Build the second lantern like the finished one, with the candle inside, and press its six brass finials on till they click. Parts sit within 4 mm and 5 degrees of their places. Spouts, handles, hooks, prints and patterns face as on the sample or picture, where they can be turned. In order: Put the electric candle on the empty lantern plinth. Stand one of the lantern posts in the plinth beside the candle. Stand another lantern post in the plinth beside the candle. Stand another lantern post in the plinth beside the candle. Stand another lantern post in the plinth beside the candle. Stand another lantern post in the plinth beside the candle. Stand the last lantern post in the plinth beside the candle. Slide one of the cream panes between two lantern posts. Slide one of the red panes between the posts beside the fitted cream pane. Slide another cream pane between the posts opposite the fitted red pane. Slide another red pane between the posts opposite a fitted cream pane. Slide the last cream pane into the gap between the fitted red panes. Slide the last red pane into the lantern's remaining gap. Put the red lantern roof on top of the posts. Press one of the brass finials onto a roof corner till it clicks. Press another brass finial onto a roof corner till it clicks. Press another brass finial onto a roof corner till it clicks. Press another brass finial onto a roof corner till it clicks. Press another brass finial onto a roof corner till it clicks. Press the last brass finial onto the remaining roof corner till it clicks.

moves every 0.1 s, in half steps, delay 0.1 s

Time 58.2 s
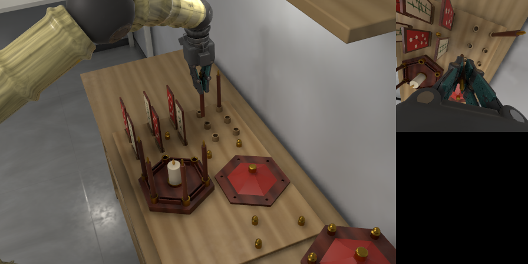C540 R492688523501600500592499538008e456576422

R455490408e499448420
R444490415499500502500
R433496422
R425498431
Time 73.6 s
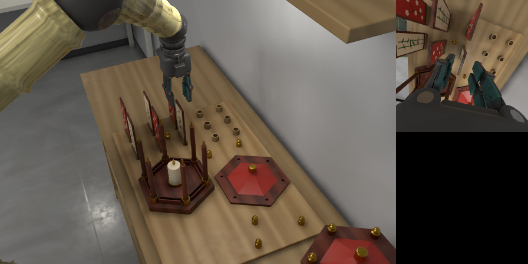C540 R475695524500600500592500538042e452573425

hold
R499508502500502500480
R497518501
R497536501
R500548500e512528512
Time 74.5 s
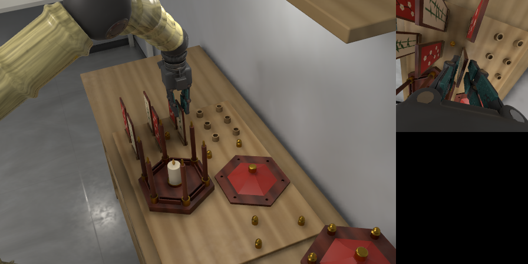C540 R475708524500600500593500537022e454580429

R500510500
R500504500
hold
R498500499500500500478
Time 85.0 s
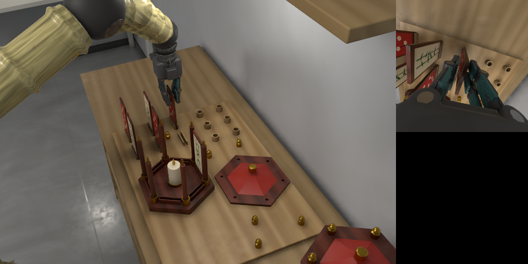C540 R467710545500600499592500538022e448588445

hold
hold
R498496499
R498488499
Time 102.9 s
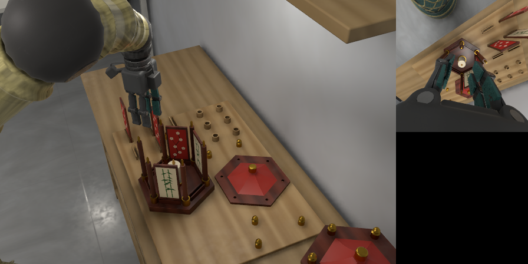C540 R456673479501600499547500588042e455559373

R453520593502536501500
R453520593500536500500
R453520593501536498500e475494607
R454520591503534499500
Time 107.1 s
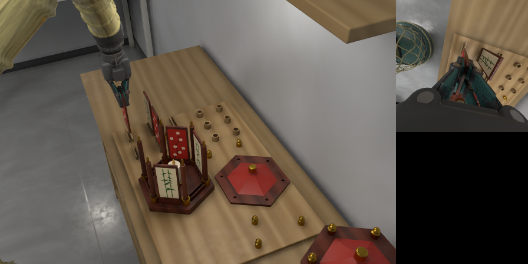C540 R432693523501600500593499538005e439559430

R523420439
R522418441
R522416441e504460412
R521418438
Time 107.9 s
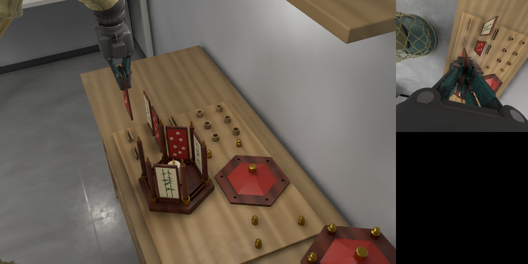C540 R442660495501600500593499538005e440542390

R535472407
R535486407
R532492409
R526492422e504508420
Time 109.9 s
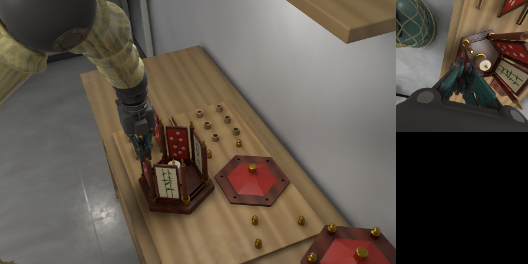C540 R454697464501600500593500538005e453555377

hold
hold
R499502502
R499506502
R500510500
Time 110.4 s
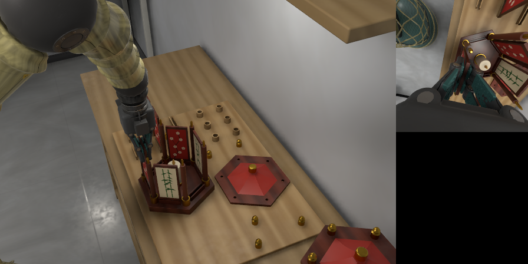C540 R454697464501600500593500538005e453556378

R500512500
R500514500
R500516500
R498520499
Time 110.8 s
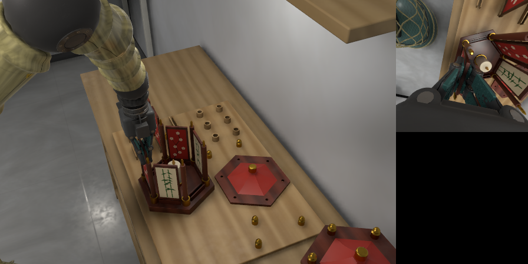C540 R454700464501600500593500538005e454557380

R498520499
R499518502
R499516502
R500510500
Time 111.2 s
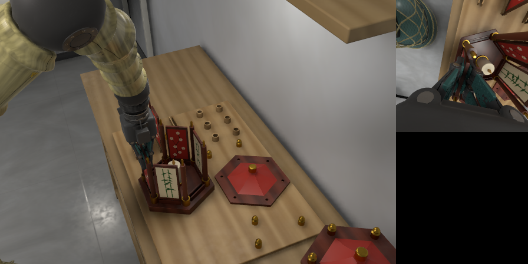C540 R454704464501600500593500538005e455558383

R500504500
hold
hold
R499502502500500500510
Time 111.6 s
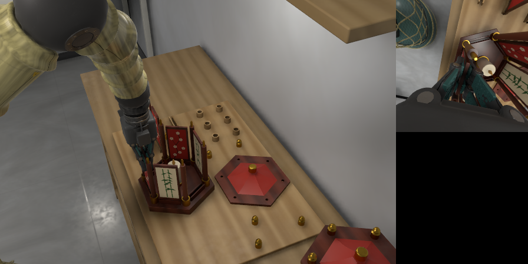C540 R454705464501600500593499538005e455558383

Re502504497
hold
hold
R500492500
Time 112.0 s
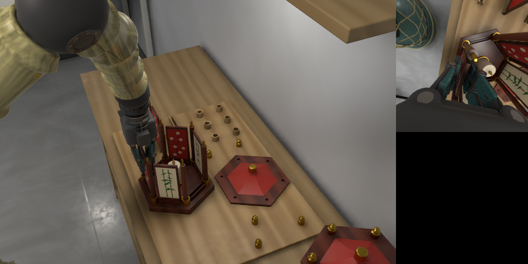C540 R454705464501600500593500538016e455559383

R500484500
R498466499
R498444499e487478464
R499422502e481472454
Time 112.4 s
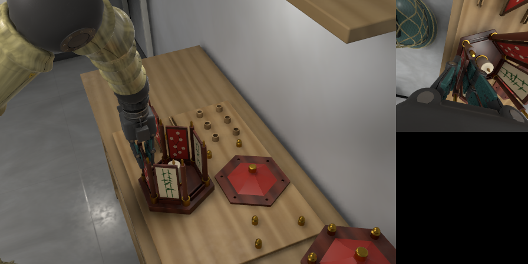C540 R454698464501600500593499538016e453556378

R500408504e475470452
R499406518500500500526e474472466
R497416536e478476489
R496438561e487484525
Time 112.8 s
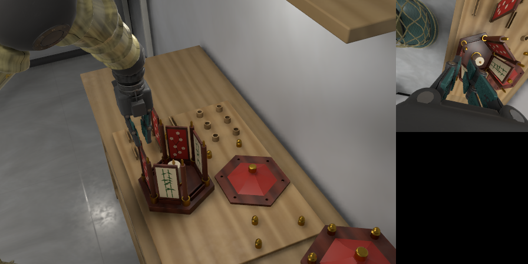C540 R454679468501600500593499538032e448549371

R494460583e494494557
R494482595e499504579
R493500601e501512592
R492514603e504518598
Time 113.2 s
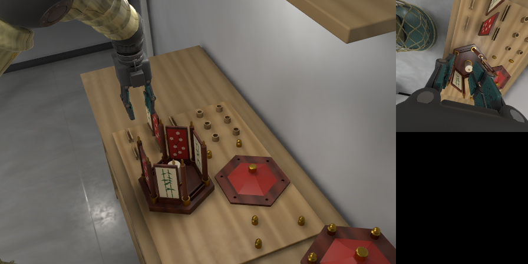C540 R452673487501600499593500538042e447550387

R492520603e504524598
R493524601e501528594
R493524601e498532592
R493526601e496536591
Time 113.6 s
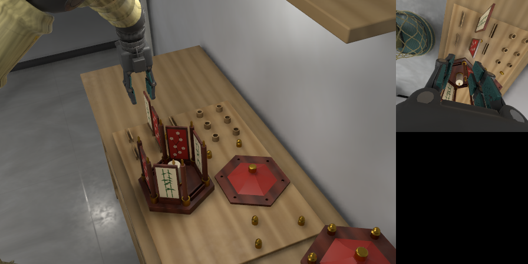C540 R451678509500600499593500538042e447556408

R493528601e495540590
R493534596
R495538590
R496544572
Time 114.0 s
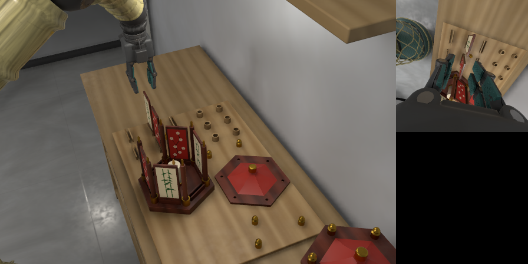C540 R449685530500600499593500538042e445565428

R496548549
R499542525
R500530507
R502516501
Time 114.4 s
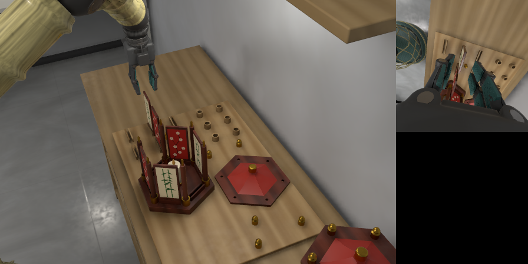C540 R448694537500600499593500538042e444571436

R500508500
R500502500500500500500
hold
hold
hold
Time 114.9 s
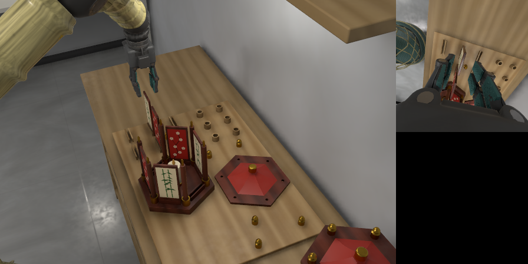C540 R448695537500600500593500538042e445572436

R498508499500500500480e505508499
R498520499e508512502
R498536499e506518509
R498548499
R498552499
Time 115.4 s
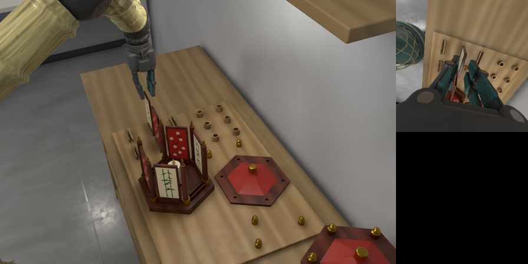C540 R448700537500600500593500538022e446576438

R500546500
R500536500
R500522500
R500510500
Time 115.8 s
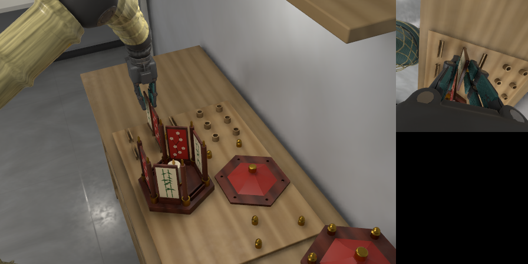C540 R448710537500600500593500538022e446580441

R498504499
hold
R500500500500500500478
hold
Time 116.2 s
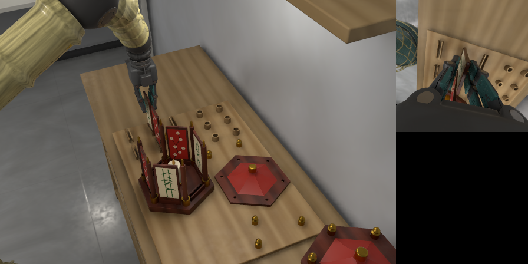C540 R448711537500600500593500538022e447580441

hold
hold
hold
hold
R500494500
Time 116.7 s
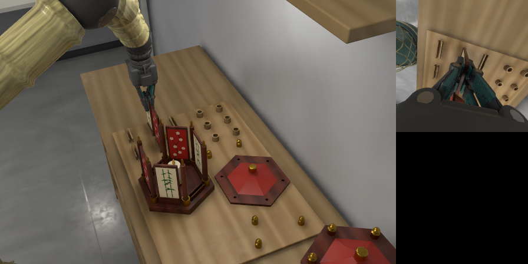C540 R448711537500600500593500538005e447580441

R498484499
R497466498
R494446494500502500500e497470477
R485434479500510500500e492452467
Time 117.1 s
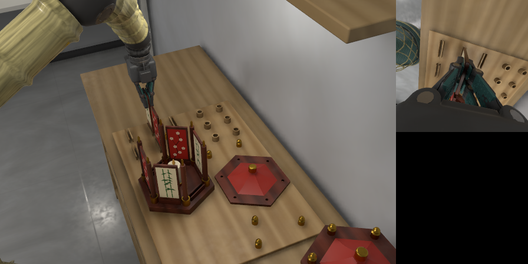C540 R448704537500600500593500537005e446576438

R470432456500522500500e480432460
R462434442500528500500e472424453
R462440435500532500500e470424449
R469444432499534502500e470430449
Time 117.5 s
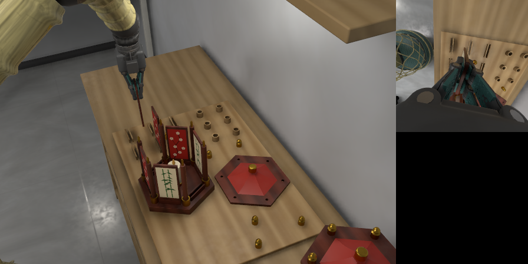C540 R441690525501600501598499518005e440560428

R478444433497536501500e471434447
R485444435497536501500e473440444
R494446436499534502500e472444441
R505446438499534502500e475448438
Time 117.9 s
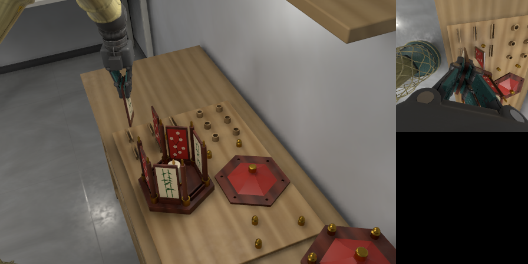C540 R437678511501600500600499492005e434546416

R514444438499536502500e476454436
R520444440497536501500e476458436
R529444440498536499500e478462435
R539446444500534500500e482466438
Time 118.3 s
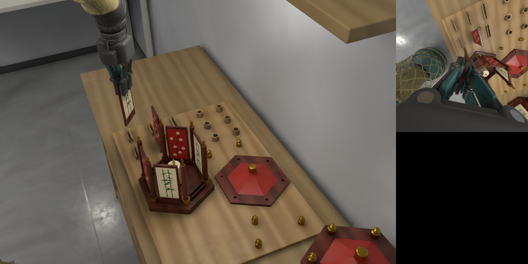C540 R442666497501600500594499466005e429536401

R548446445499534502500e484472441
R549454450497532501500e486480450
R549464457498528499500e490486459
R541484467498522499500e495494474
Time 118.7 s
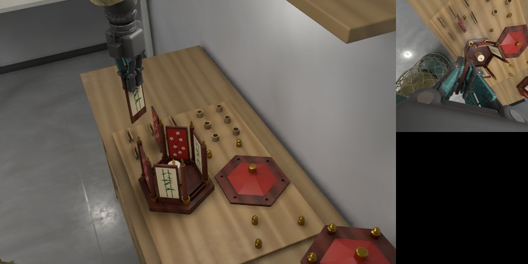C540 R453656486500600500583500445005e426532390

R530506478498516499500
R519536488498508499500
R508562498
R500582500
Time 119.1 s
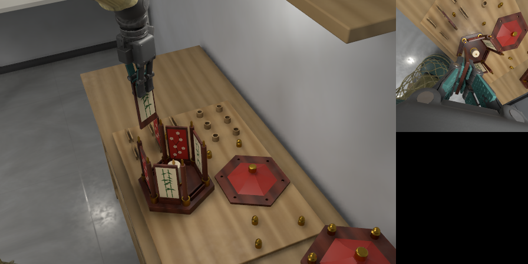C540 R457663483500600499579499439005e428534391

R499592502e528528543
R497598501e530534546
R498598499e527534549
R500586500e521532546
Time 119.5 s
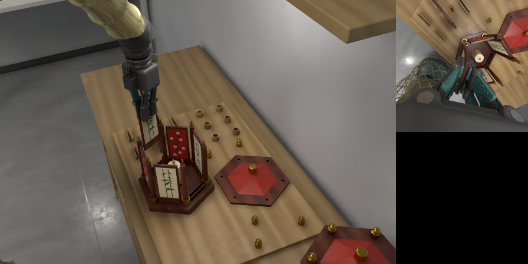C540 R457684483500600499579499439005e434541402

R499568502e517528538
R498550499e513522529
R498534499
R500518500
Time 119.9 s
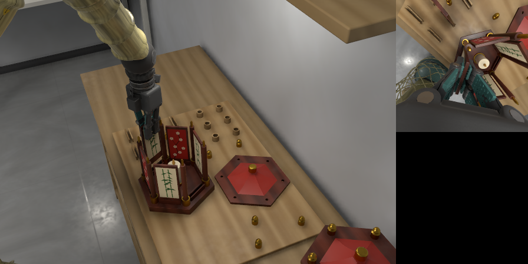C540 R457696483500600499579499439005e437546409

hold
hold
hold
R499500502
hold
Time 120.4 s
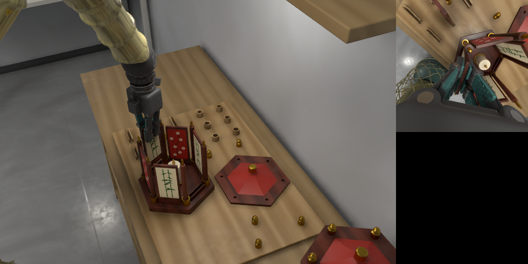C540 R457696483500600499579499439005e438546409

hold
hold
R498502499503500499500
R498506499
R498510499502500501500
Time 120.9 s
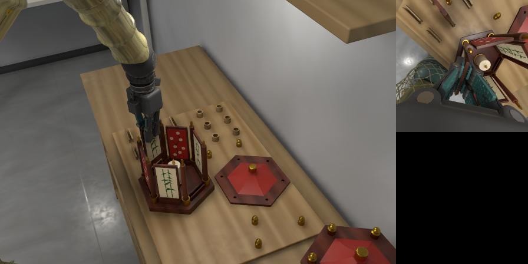C540 R457697483501600500579500439005e438546409

R498514499
R500516500
R500516500
R498518499
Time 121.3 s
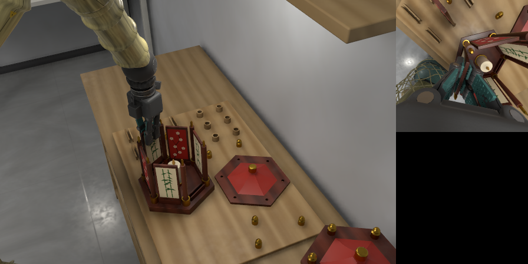C540 R457700483500600500579500439005e439548411

R498522499
R500520500
R499516502
R499508502
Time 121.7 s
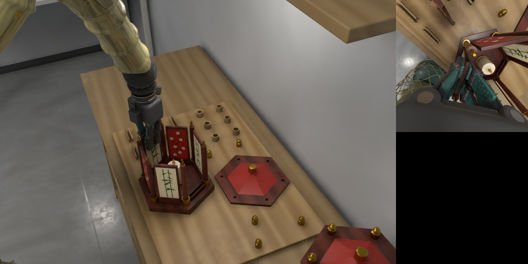C540 R457705483500600500579500439005e440550414

R500504500
R500504500
hold
hold
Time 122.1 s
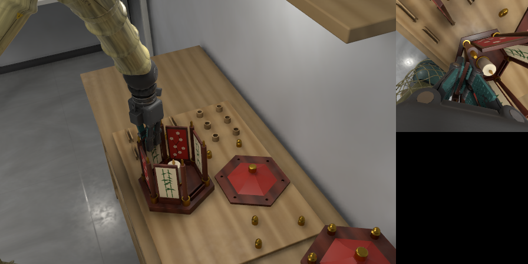C540 R457705483500600500579500439005e440551414

R500504500501500498510
hold
hold
hold
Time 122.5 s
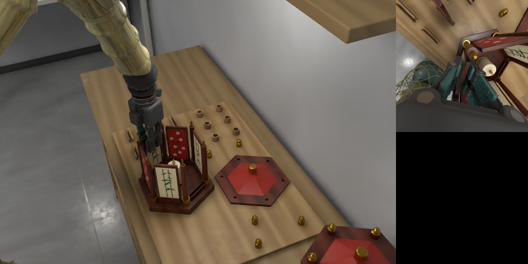C540 R457706483500600501579500439016e440551414

R498492499
R498482499
R499462502
R499438502e490474459
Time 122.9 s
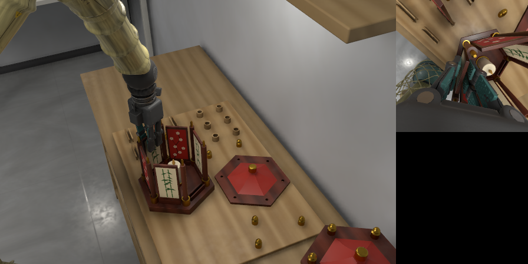C540 R457703483500600501579500439016e438548412

R499418502
R501404503499498502500
R500408512499490502526
R500426523500480500500
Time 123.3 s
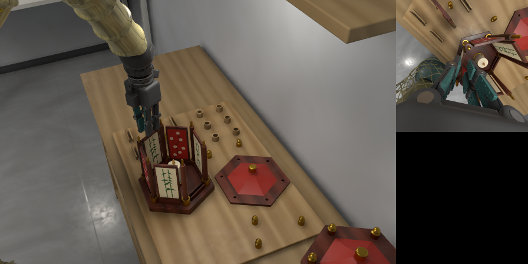C540 R457685484500600501580500440017e434541401

R499450532500472500500
R502474536500468500500e518514497
R501492540498464499500e525524508
R501504540498464499500e527528517
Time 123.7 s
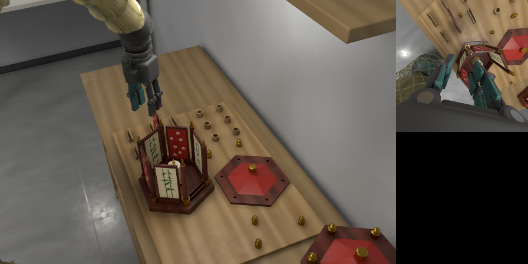C540 R457675491500600501591500459042e437543400

R500512539500464500500e525530520
R500518539500464500500
R500522539500464500500
R500524539500464500500
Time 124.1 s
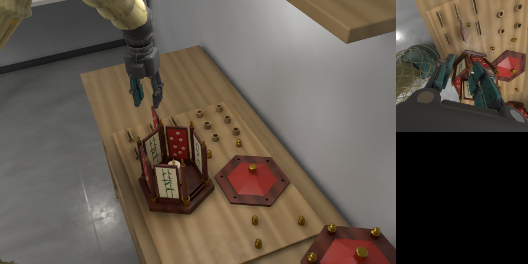C540 R457678499501600500599499485042e442549405

R500524542500464500500
R500526539500464500500
R500528539502464501500
R500530539500464500500e524542526
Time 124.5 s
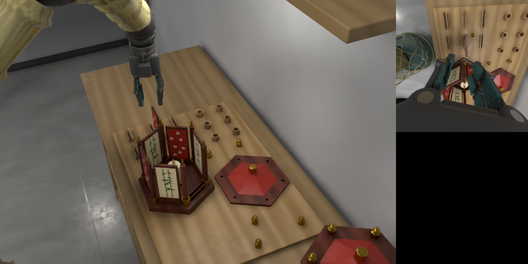C540 R457684508500600499599500513042e447557412

R501534538501468498500
R501538533501472498500
R498536522502480501500
R498528511502490501500
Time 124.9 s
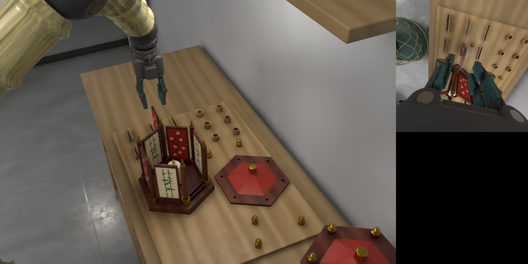C540 R457691516500600499594500535042e451566418

R501518503
hold
hold
hold
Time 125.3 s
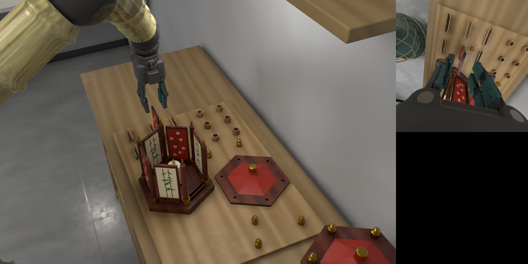C540 R457695517500600500593500538042e451567419

hold
hold
R498500499
hold
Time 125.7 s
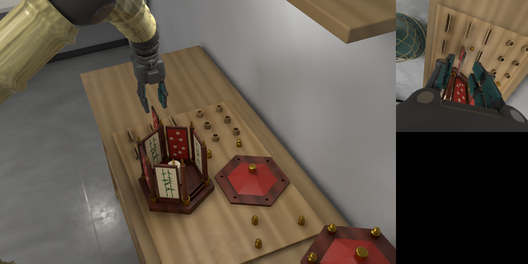C540 R457695517500600500593500538042e451567419

hold
R500508500498500499480
R498520499
R497536501
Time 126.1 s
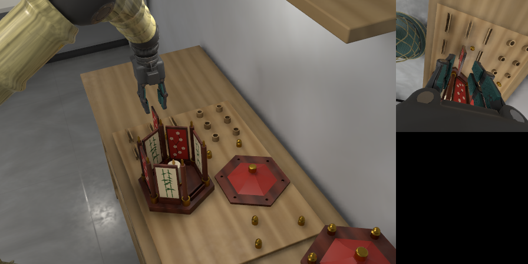C540 R457697516500600499593500538022e451568420

R500546500e510524515
R500550500e511528516
R498548499e509526517
R497536501
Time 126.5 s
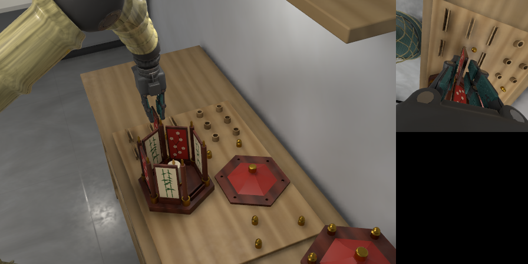C540 R457707516500600499593500538022e453573424

R500522500
R500510500
R500504500
hold
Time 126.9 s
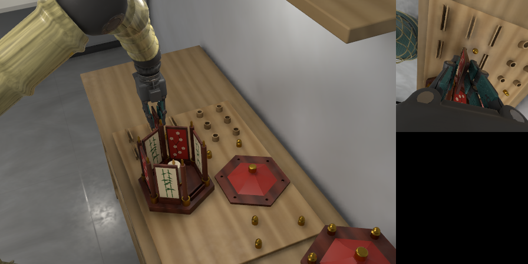C540 R457711516500600499593500538022e453575425

R500500500500500500478
hold
hold
hold
